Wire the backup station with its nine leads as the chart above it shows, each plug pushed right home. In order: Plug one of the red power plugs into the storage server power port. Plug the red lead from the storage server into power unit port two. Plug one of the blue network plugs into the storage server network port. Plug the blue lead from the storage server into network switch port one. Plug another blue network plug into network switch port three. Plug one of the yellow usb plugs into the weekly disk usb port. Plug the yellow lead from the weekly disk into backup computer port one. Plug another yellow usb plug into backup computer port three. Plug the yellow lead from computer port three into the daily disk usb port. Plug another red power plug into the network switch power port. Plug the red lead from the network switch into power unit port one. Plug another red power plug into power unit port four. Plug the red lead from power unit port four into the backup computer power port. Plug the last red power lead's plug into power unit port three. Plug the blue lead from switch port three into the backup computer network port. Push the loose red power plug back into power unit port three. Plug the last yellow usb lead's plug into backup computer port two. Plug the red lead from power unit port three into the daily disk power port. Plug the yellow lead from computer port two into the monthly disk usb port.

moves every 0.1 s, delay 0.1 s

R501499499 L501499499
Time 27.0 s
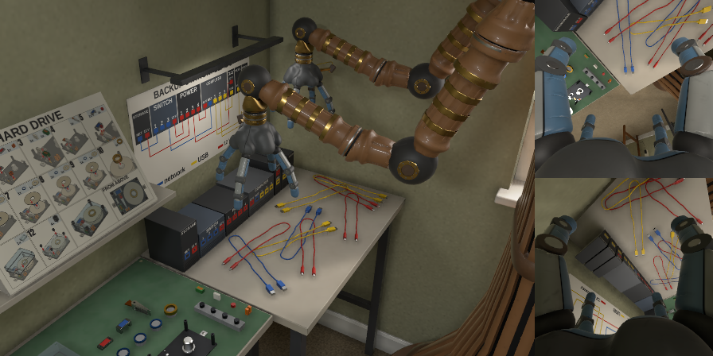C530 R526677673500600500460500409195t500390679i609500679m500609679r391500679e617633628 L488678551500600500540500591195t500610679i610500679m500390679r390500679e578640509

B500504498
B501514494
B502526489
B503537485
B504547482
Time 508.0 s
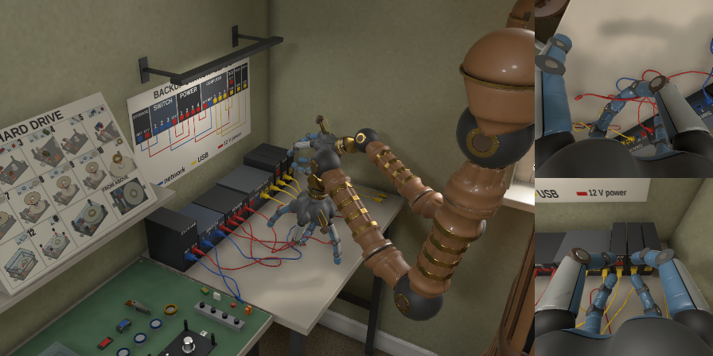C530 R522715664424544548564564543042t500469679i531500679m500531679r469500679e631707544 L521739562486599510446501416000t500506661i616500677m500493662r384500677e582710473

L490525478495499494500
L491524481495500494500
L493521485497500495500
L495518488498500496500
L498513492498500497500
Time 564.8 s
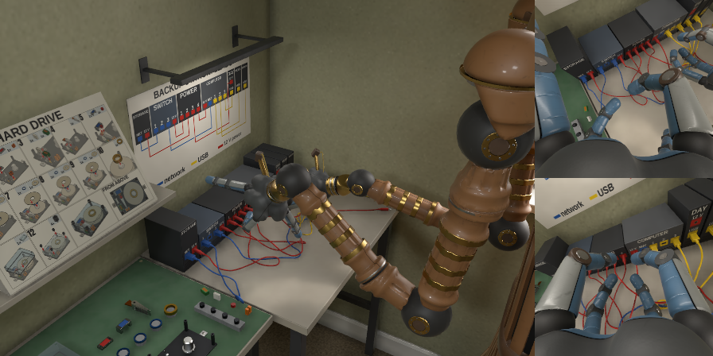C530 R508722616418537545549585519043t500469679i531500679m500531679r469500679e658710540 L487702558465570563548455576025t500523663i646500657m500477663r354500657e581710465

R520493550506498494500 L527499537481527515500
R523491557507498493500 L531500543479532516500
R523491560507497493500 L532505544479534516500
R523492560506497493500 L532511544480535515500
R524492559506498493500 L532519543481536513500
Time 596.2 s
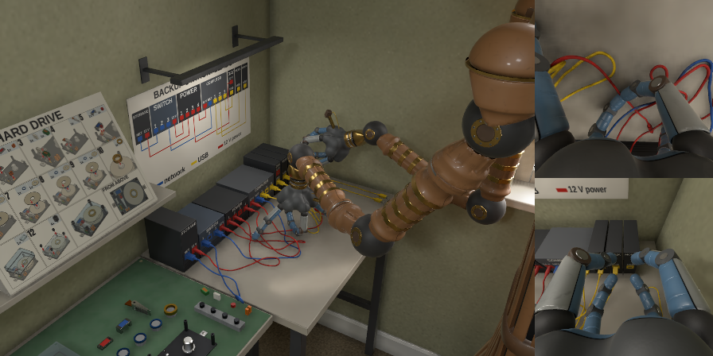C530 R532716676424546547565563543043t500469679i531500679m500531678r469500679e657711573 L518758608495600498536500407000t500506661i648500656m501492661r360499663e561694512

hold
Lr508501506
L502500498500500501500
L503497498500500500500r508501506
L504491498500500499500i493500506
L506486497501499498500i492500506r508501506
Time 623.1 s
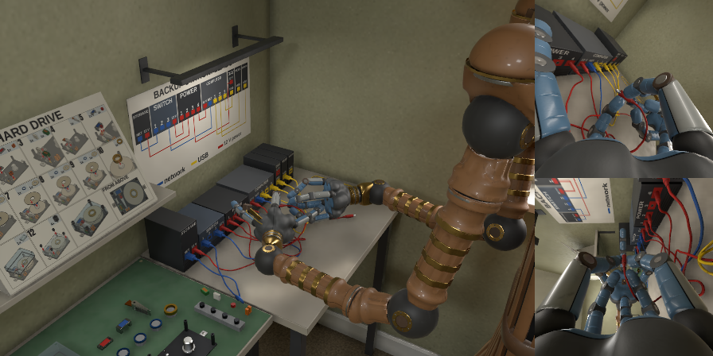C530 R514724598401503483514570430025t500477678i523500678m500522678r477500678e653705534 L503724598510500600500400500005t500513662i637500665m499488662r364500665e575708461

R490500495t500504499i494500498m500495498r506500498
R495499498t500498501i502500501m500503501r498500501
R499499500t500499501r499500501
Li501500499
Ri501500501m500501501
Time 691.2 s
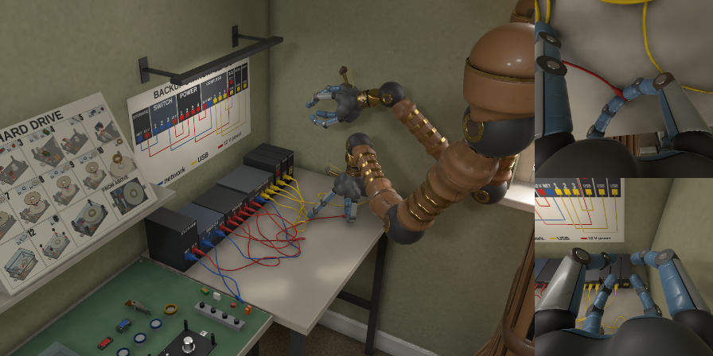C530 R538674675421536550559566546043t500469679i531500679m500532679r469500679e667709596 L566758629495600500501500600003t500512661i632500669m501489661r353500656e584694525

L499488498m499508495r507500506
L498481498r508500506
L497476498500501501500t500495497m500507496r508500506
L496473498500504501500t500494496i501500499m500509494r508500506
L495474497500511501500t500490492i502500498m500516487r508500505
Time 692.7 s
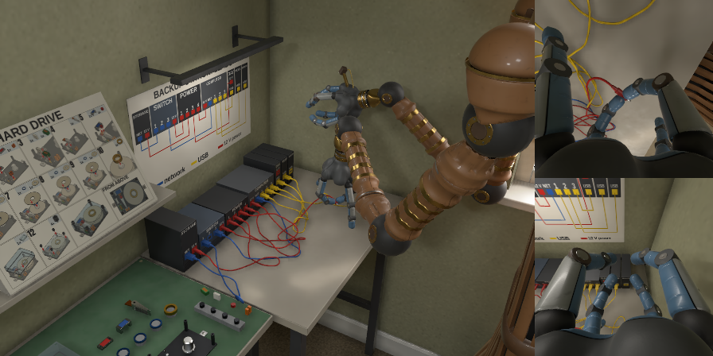C530 R538674675421536550559566546043t500469679i531500679m500532679r469500679e667708596 L551737619489599507598509519002t500511661i626500673m501489661r383500676e571697513

R500499497499499501500 L487500488501540515500
R500503493496499502500 L488499489505538517500r502500501
R499507487493499503500 L488499489507537517500
R498512481490498504500 L489499489508533515500
R497516477487497505500 L489499491509528512500
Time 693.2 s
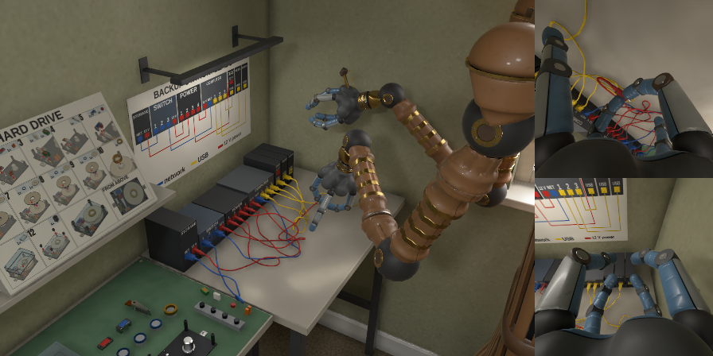C530 R537677671419537545556572542043t500469679i531500679m500532679r469500679e663710587 L543737614473592529578539450002t500511661i626500673m501489661r384500677e578706494

R496517476485497506500 L490499492509525510500
R495519473483497507500e473501454 L490498492510525509500
R495522470481496507500e481499460 L489498492512525508500
R495524467480496507500e490498467 L489497492512525507500
R496524468479496507500e492496469 L488496491513524506500
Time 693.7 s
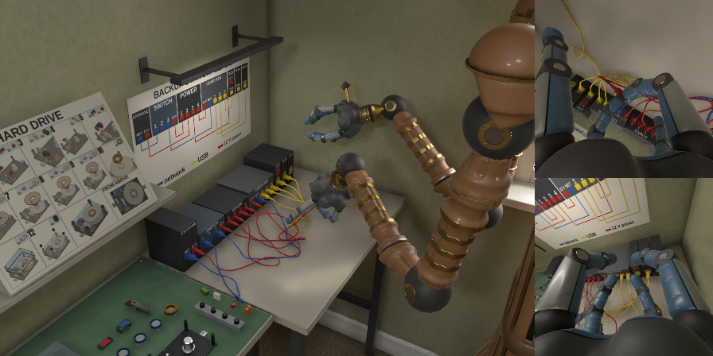C530 R534688656411537527543588519043t500469679i531500679m500532679r469500679e650710560 L537736611480579558538561430002t500511661i626500673m501489661r385500677e593711478

R495525466478495508500e490494468 L486495491515524505500
R495526466477495508500 L484494491517523504500
R494527465477495508500 L481492490521519504500
R494527464477495509500 L479489489524515503500
R494527464477495509500 L477488488526511502500
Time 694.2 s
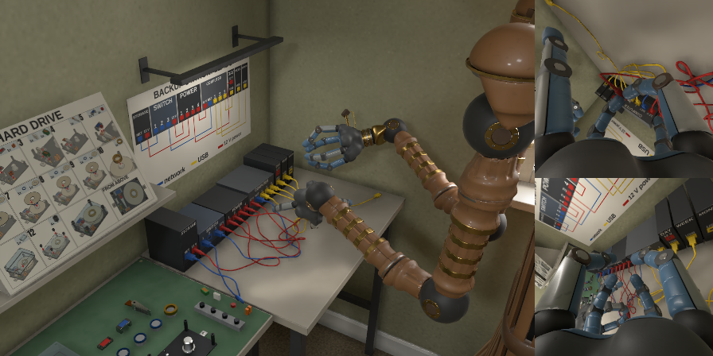C530 R531703636404529504527594481043t500469679i531500679m500532679r469500679e644706541 L529732608503554584504584446002t500511661i626500673m501489661r385500677e597711473

R494528465477495508500e489492478 L473489487526506501500
R494528465477495508500 L470490486526502500500
R494528464477495509500 L467492486524501499500
R494527464477495509500 L465494487521501499500
R496522471481496507500 L470496489514500499500
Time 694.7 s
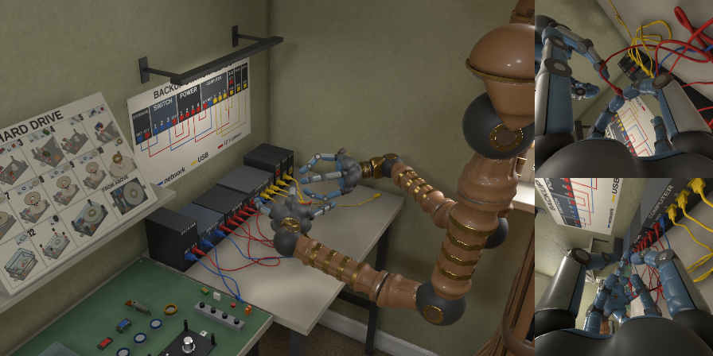C530 R527718615401509487515581443043t500469679i531500679m500532679r469500679e639701529 L512725601510510599500599490002t500511661i626500673m501489661r385500677e589711473

R498515481488497505500 L479498492507499500500m498521482
R500508489493498503500 L490499496
R501503496
R501500500 L501499500
hold
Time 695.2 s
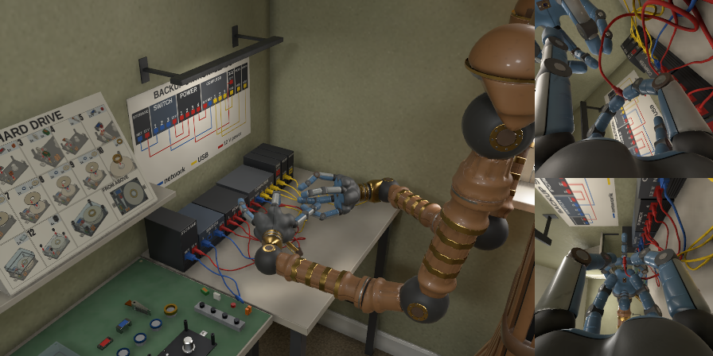C530 R526724607401499483511570430043t500469679i531500679m500531679r469500679e638700528 L503724598510500600500600500002t500511662i626500673m501489661r385500677e585710474

hold
hold
L502499500
R501500501 L503500501
hold
R501499501
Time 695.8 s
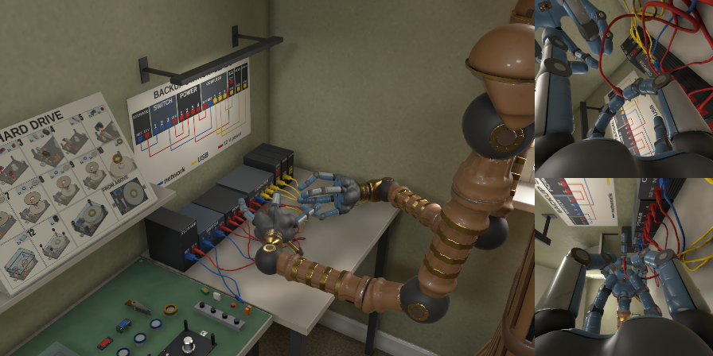C530 R525724608402499483512571430043t500469679i531500679m500531679r469500679e638701528 L504724598510500600500600500002t500511662i626500673m501489661r385500677e585710474

hold
hold
R500500496500501500500t500503500i496500500m500497500r503500500
R498500491500502500500t500505500i495500500m500495500r505500500e494493488
R492500485500503500500t500505500i494500500
R487499482500504500500t500505500i494500500m500495500r505500500
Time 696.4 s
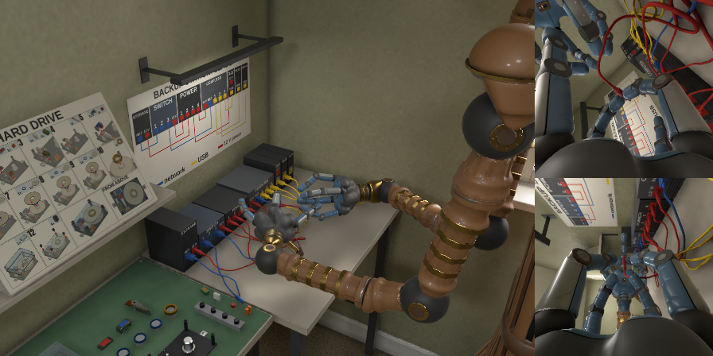C530 R524724606401500485510571430036t500472679i528500679m500528679r472500679e636698524 L504724598510500600500600500002t500511662i626500673m500489661r385500677e585710474

R482499481500504500500t500505500i495500500m500496500r505500500
R480499482500504500500m500496500r505500500
R481500487t500504498i493500497m499494498r506500497 L502499500500501500500
R485499493t500501500i499500500m499498500r502500500
R490499497
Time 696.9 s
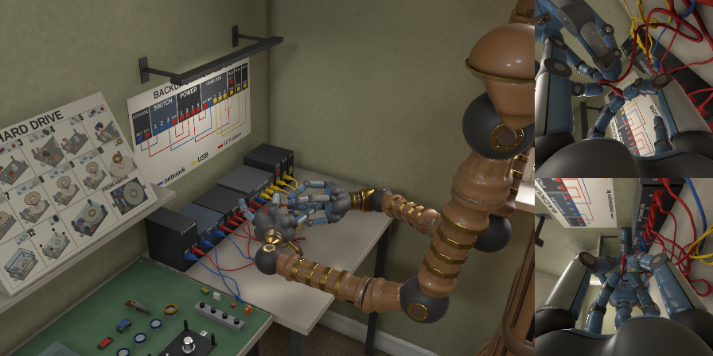C530 R514724597400500490507571430024t500479678i520500678m501522678r479500678e633694518 L504724598511500599500600500002t500511662i626500673m500489661r385500677e585710474

R495499499i502500501m499500501
hold
hold
Rt500503500i497500500m499497500r503500500
Rt500505500i495500500m499495500r505500500
Rt500505500i495500500m499495500r505500500
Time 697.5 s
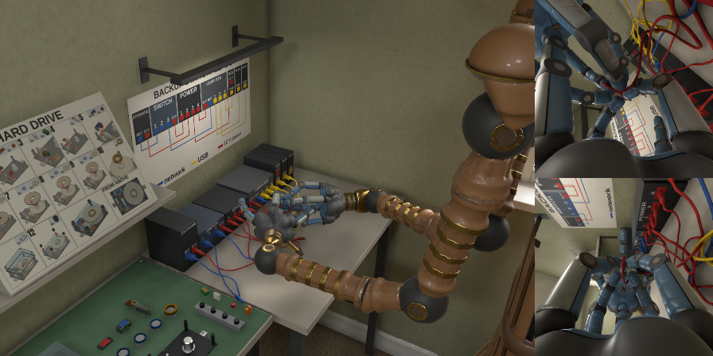C530 R512724597400500490507571429022t500480679i520500679m501521679r479500679e633694518 L504724598511500599500600500002t500511662i626500673m500489661r385500677e585710474

Rt500505500i494500500m499494500r506500500
Rt500505500i494500500m499494500r506500500
Rt500505500i494500500m500494500r506500500
Rt500505499i494500499m500494499r506500499
Rt500505500i494500499m500493499r502500499
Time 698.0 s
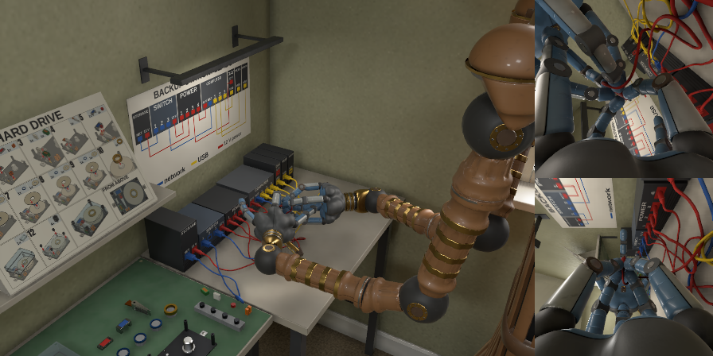C530 R512724597400500490507571429007t500487679i513500680m500514680r487500680e633694518 L504724598511500599500600500002t500511662i626500673m500489661r385500677e585710474

Rt500501500i493500500m500493499r501500499
Rt500502499i497500498m500497498r504500498
Rt500509495i486500492m500487492r516500493
Rt500516491i478500485m500478486r525500486
Ri479500487
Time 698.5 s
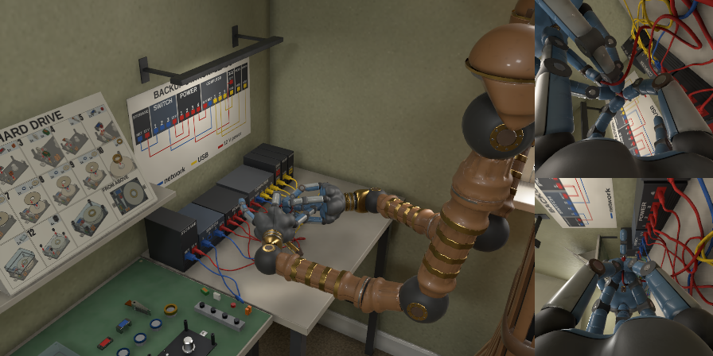C530 R512724597400500491507571429001t500490679i509500679m501510679r488500680e633694518 L504724598511500599500600500002t500511662i626500673m500489661r385500677e585710474

Rm499479487
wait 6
Lt500494495i501500499m499511491
Lt500500501i501500500m500501500
Lt500501500m500499500
Lt500502500i502500499m500498500
Rt500515491i478500486m499478486r524500485 L501499501t500502499m500498499
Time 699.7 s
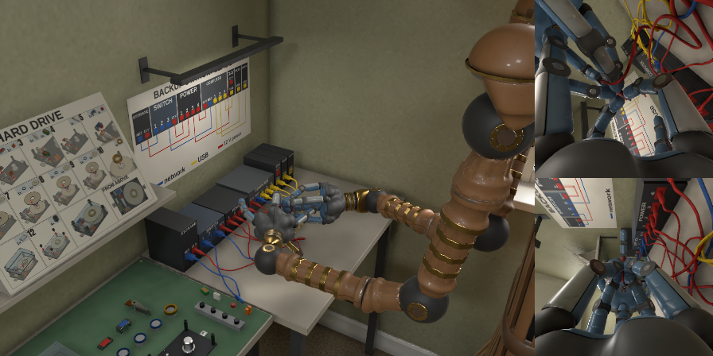C530 R512724597400500491506571429000t500490679i509500679m501510679r488500680e633694518 L504724598511500599500600500005t500513662i626500673m500488662r385500677e585710474

Rt500514492i480500487m499480487r522500486 Lt500503500m500497500r498500499
Lt500509500i508500494m500491500r486500493
Lt500510501i510500493m500491501r479500489
Lt500506500r480500488
Lt500501501i509500493r484500489
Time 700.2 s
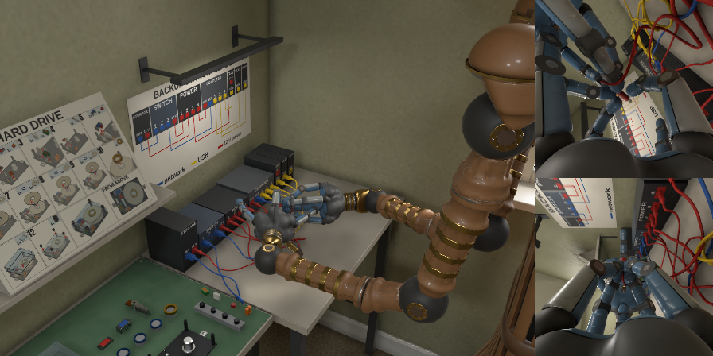C530 R512724596400500491507571429000t500490679i509500679m501510679r488500680e633694518 L504724598511500599500600500023t500523662i632500669m500479662r369500669e585710474

Rt500515491i479500486m499478486r524500485 Li509500493m500499501r490500492
Rt500516490i476500484m499476484r526500483 Li511500491r492500493
Rt500518488i474500482m499474482r528500481 L502499497i513500490
R500499500t500519488i472500481m499472481r530500480 L502499492i513500489r496500496
R501499503502500499500 L501498485499500499500i512500489r497500497
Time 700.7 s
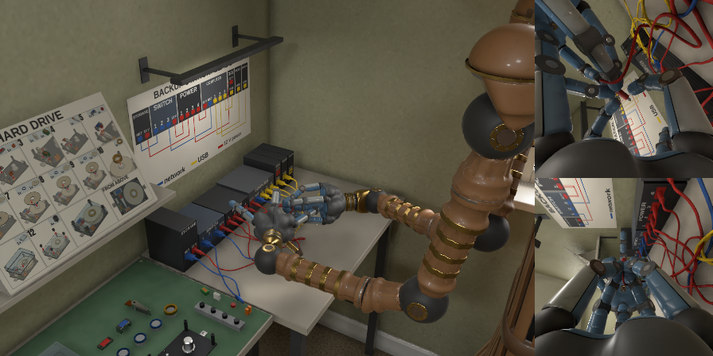C530 R512724596400500491506571429000t500490679i509500679m501510679r489500680e633694517 L503724597510500600500600500025t500522663i635500666m500477663r359500662e585710473

R502498509506501498500 L499496477498499499500i514500488r497500497
R504497518512502496500e500503506 L498492471495498496500i515499486r497500497
R507497527518504494500t500516490i476500484m499476484r526500483 L496485470491496490500i514499486r497500497
R510496535523506492500t500514491i479500486m499479486r523500485 L494481474488493484500i500500499r497500497
R511496538526506491500t500516490i476500484m499476484r526500483 L494480481487491478500i497500503r497500497
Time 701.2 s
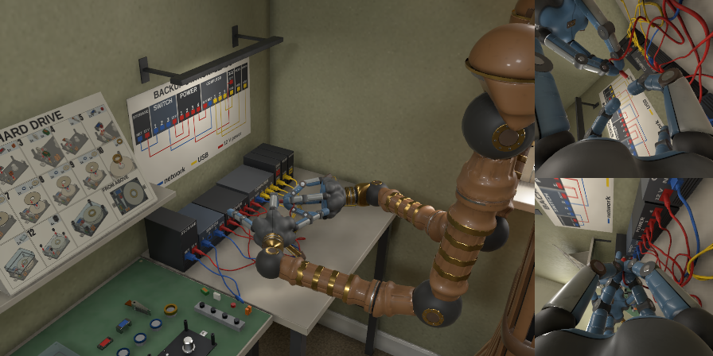C530 R514724606400509497509584447000t500490679i509500679m501510679r489500680e635696520 L501720583504510599512599489025t500522663i651500653m500477663r361500663e594711471

R511495539527506491500t500518489i474500482m499474482r528500481 L495480487487489474500i496500504r497500497
R510495539527507491500t500519488i473500481m499473481r529500480 L495482490489488472500i499500501
R510496539527507491500 L496484492492487470500i501500499r495500496
R510497539527507491500e503505510 L497485493494485469500
R510497538527507491500e503505509 L497486494494484470500
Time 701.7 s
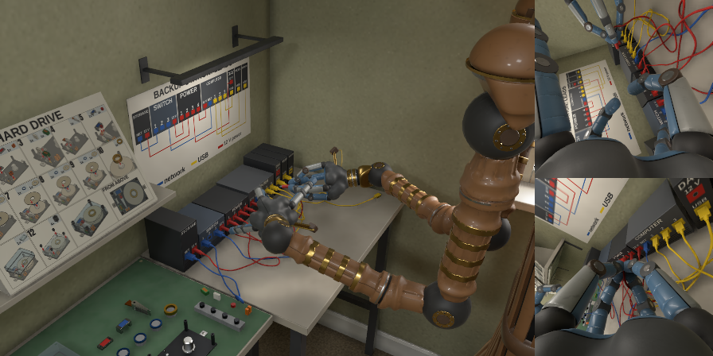C530 R519722629404523517523597494000t500490679i509500679m501510679r489500680e639700527 L498711576493531595564574480025t500522663i645500659m500477663r362500664e596711470

R509499537526507491500 L497486493495483470500r495500496
R507504537526507491500 L497486493496481470500r495500496
R505509535525507491500 L497487493497479470500
R501515532523507492500 L497489493498478470500
R497520528521506493500 L497491492498477470500r498500498
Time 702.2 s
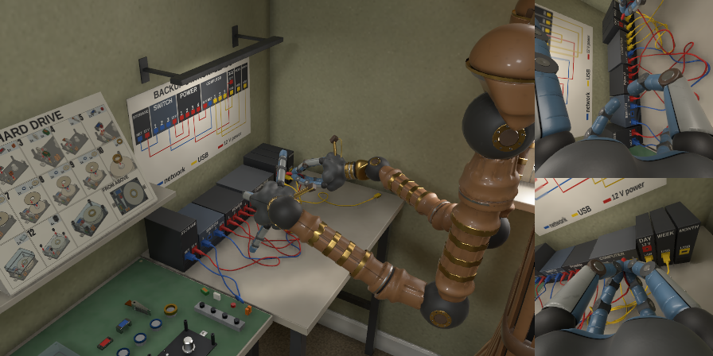C530 R522725651412525541541584536000t500490679i509500679m501510679r489500680e643705537 L495704572483546587597523507025t500522663i645500659m500477663r356500659e595711471

R496520523516504495500 L497493492499475471500
R495518517511503496500 L497494493500474473500
R495514510507502498500 L497495493502473473500
R497509505503501499500 L496496492503471473500
R499505501t500516490i476500484m499476484r526500483 L497497492503471476500
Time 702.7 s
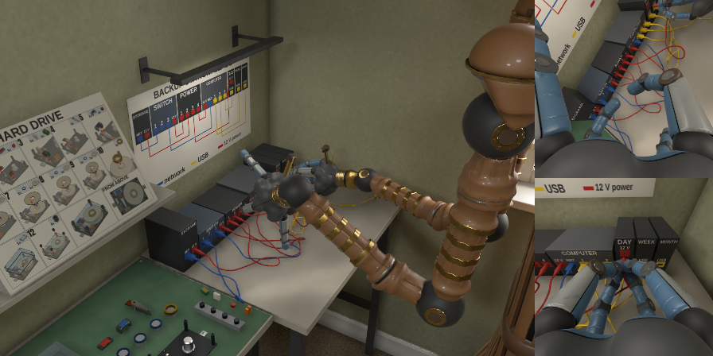C530 R519734662417520552550569553000t500490679i509500679m501510679r489500680e648708549 L492702567471559575579471554025t500522663i645500659m500477663r356500659e593711472

R500502500t500513492i480500487m499480487r522500486 L497498493503474479500
L499499495503479484500
L499499497502485489500
L500499498501492494500
hold
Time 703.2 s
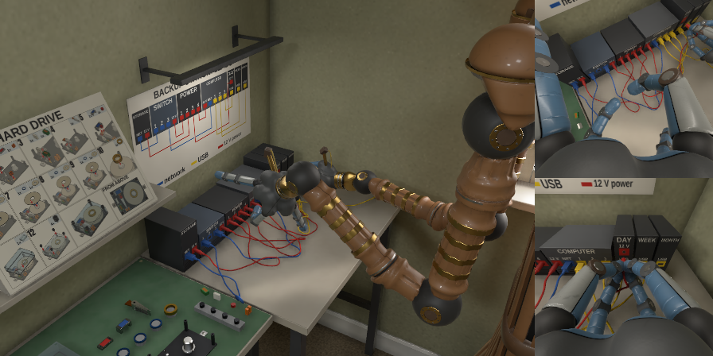C530 R519735662417521552550569552000t500490679i509500679m501510679r489500680e648709549 L490702564463566565539447576025t500522663i645500659m500477663r356500659e591711473

hold
R499497500500502501500 L501499500499500500500
R497495501501503501500
R496496502501502501500 L501499500500500500500
R497498502 L501499499
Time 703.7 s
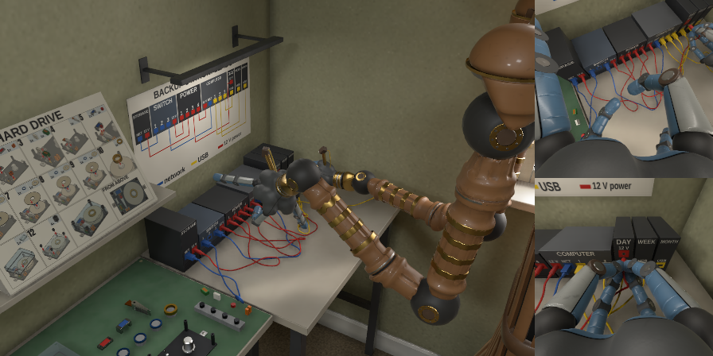C530 R518734662418520554551569552000t500490679i509500679m501510679r489500680e646708548 L490702564463567564537448577025t500522663i645500659m500477663r356500659e591711473

hold
R500498500 L501499500
hold
R501499499
hold
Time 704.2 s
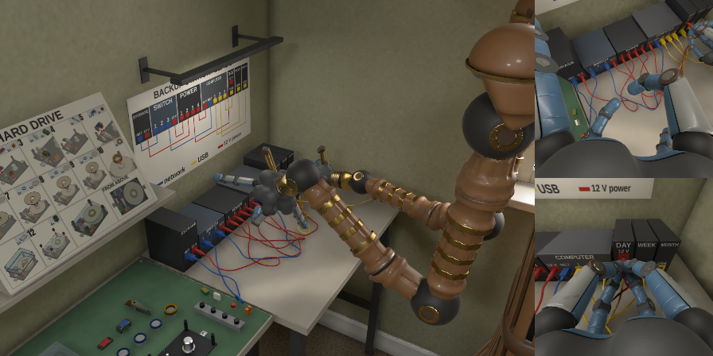C530 R517733663418519554551569551000t500490679i509500679m501510679r489500680e645708549 L490702564463567564537447576025t500522663i645500659m500477663r356500659e591711473

R500500501501501501500
R499500502
R498500502
R497499502
R497499502
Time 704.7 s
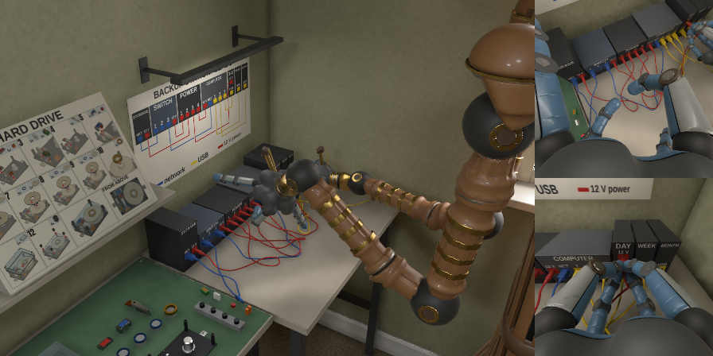C530 R516733664419518555551569552000t500490679i509500679m501510679r489500680e645708551 L490702564463567564537447576025t500522663i645500659m500477663r356500659e591711473

R497500502t500515490i477500485m499477485r525500484
R496500503t500517489i475500483m499475483r527500482
R495500503t500519488i473500481m499473481r530500480
R495500503
R494500504
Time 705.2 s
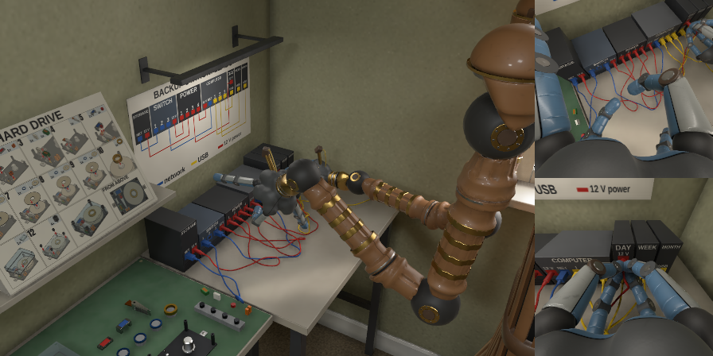C530 R514734665419518555551569551000t500490679i508500679m502510679r489501680e644708552 L490702564463567564537447576025t500522663i645500659m500477663r356500659e591711473

R494499504
R494499504
R494499504
hold
hold
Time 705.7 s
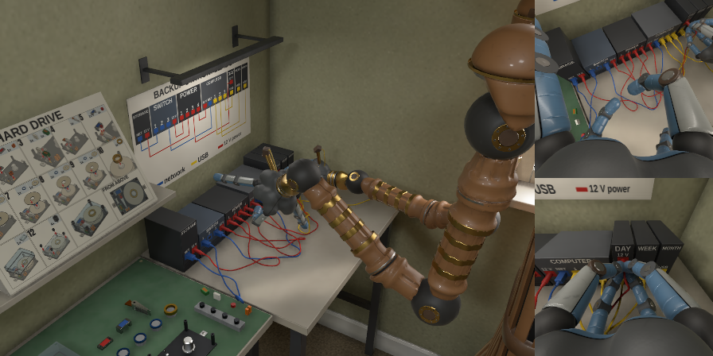C530 R514734665419519555551569552000t500492678i508501679m504510679r488502680e644708553 L490701564463567564537447576025t500522663i645500659m500477663r356500659e590711473

R500500500500500500500
hold
hold
hold
hold
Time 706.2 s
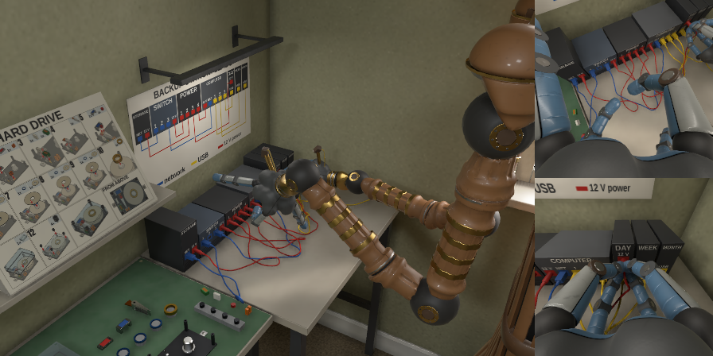C530 R514734665419519555551569551000t500492678i508500679m504510679r488502680e644708552 L490702564463567564537447576025t500522663i645500659m500477663r356500659e590711473

hold
R501499500
hold
hold
hold
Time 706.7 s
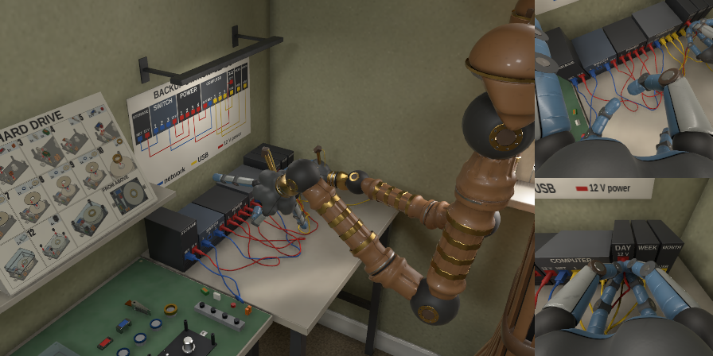C530 R514734665419519555551569551000t500492678i508499679m504510679r488502680e644708552 L490702564463567564537447576025t500522663i645500659m500477663r356500659e591711473

hold
R501499500
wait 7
Rt500515490i476501483m496474482r528498481
Rt500506494i487501490m496486489r516498488
Rt500493499i504501497m496502497r499498496
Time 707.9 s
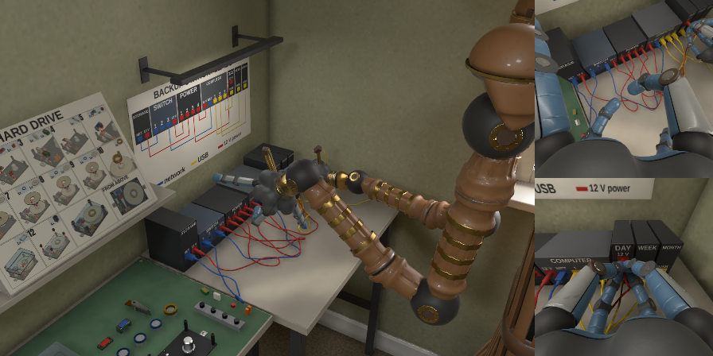C530 R514734665419519555551569552000t500491678i508499678m505510679r488502680e644709552 L490702564463567564537447576025t500522663i645500659m500477663r356500659e591711473

Rt500487501i512501500m496511500r491498499
R502499499t500488502i514502501m495512501r491499500
Ri512501503m497512502r491499501
Rt500498501i505500502m499505502r496500501
Rm500501501r499500501
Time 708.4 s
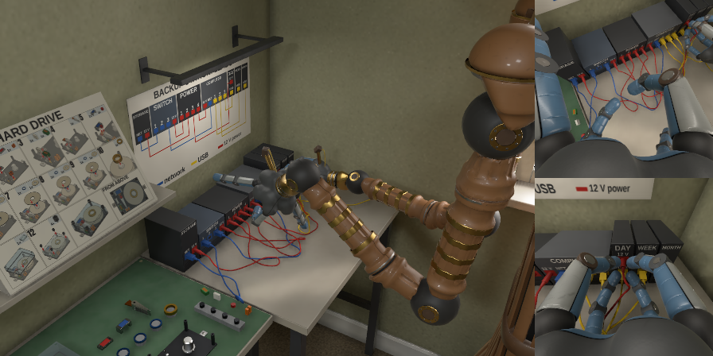C530 R514734665419519555551569552024t500478679i522500679m500522679r478500679e644708552 L490702564463567564537447576025t500522663i645500659m500477663r356500659e591711473

Rt500501500i499500500r501500500
hold
R502499499
R503497498
R505494496
R510490494
R515485491t500496500i504500500m500504500r496500500
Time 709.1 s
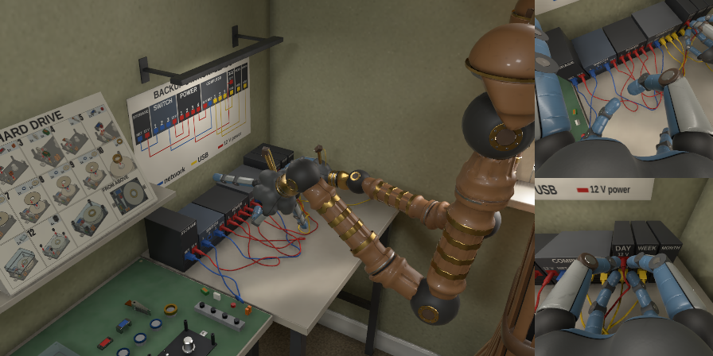C530 R516732664419519555551569552023t500479679i521500679m500521679r479500679e644708549 L490702564463567564537447576025t500522663i645500659m500477663r356500659e591711473

R519479490t500490500i510500500m500509500r490500500
R524476495498500498500m500509500
R530475505496499494500
R533476516494499491500
R536477526492499488500
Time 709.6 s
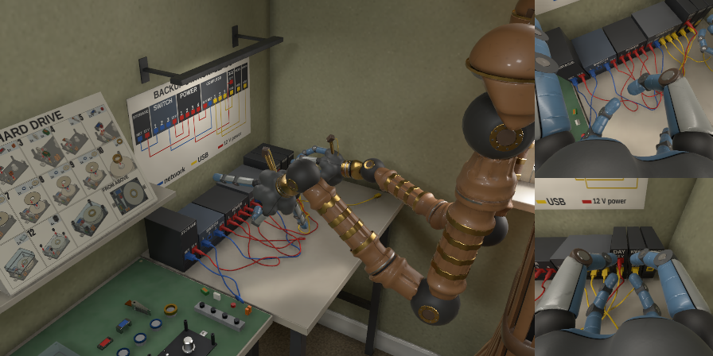C530 R528720662419526553554568549041t500469679i530500679m500530679r470500679e640704537 L490702564463567564537447576025t500522663i645500659m500477663r356500659e591711473

R534474528492498488500e496508532
R527467524494499492500e514514546
R519459517496499495500
R510448509499499500500
R503445504502500504500
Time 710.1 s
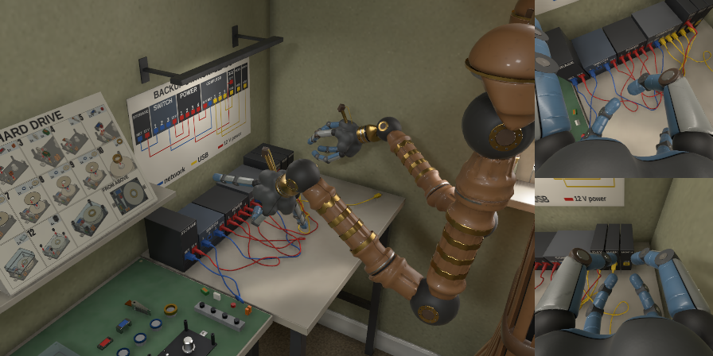C530 R542703674424544548564564543042t500469679i531500679m500531679r469500679e644709557 L490702564463567564537447576025t500522663i645500659m500477663r356500659e591711473

R500460501503500504500
R499477500502500503500
R499483500502500503500e505501510
R500484501502500503500e505501510
R500484500502499503500e508501513
